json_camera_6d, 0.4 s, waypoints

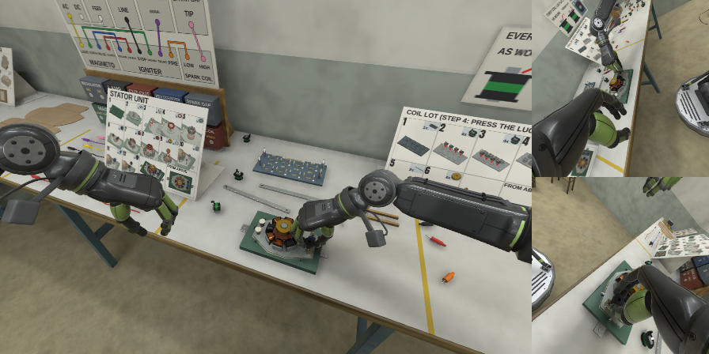R 108 162 588, -3 73 68, -99 -10 6, 18, tips 16 28 124, 23 60 125, 6 62 125, -10 43 56, -22 42 51. L -218 100 457, -1 76 65, -96 17 -21, 24, tips 15 -27 124, 24 -66 125, 6 -66 126, -10 -41 66, -21 -39 60. Base. Head 6 41. Camera 1382, 0 -75 -66
{"right": {"position": [0.108, 0.162, 0.588], "rotation": [-0.118, 0.677, -0.726, -0.992, -0.105, 0.064], "gripper": 0.018, "thumb": [0.016, 0.028, 0.124], "index": [0.023, 0.060, 0.125], "middle": [0.006, 0.062, 0.125], "ring": [-0.010, 0.043, 0.056], "little": [-0.022, 0.042, 0.051]}, "left": {"position": [-0.218, 0.100, 0.457], "rotation": [0.266, 0.631, -0.729, -0.964, 0.167, -0.207], "gripper": 0.024, "thumb": [0.015, -0.027, 0.124], "index": [0.024, -0.066, 0.125], "middle": [0.006, -0.066, 0.126], "ring": [-0.010, -0.041, 0.066], "little": [-0.021, -0.039, 0.060]}, "base": [0.000, 0.000, 0.000], "head": [0.099, 0.719]}

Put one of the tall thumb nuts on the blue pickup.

{"right": {"position": [0.110, 0.162, 0.585], "rotation": [-0.118, 0.678, -0.726, -0.992, -0.105, 0.064], "gripper": 0.003, "thumb": [0.017, 0.042, 0.120], "index": [0.022, 0.053, 0.123], "middle": [0.006, 0.054, 0.122], "ring": [-0.011, 0.042, 0.056], "little": [-0.022, 0.041, 0.052]}, "left": {"position": [-0.218, 0.100, 0.456], "rotation": [0.266, 0.632, -0.728, -0.964, 0.167, -0.207], "gripper": 0.024, "thumb": [0.015, -0.027, 0.124], "index": [0.024, -0.066, 0.125], "middle": [0.006, -0.066, 0.126], "ring": [-0.010, -0.041, 0.065], "little": [-0.021, -0.039, 0.060]}, "base": [0.000, 0.000, 0.000], "head": [0.101, 0.718]}
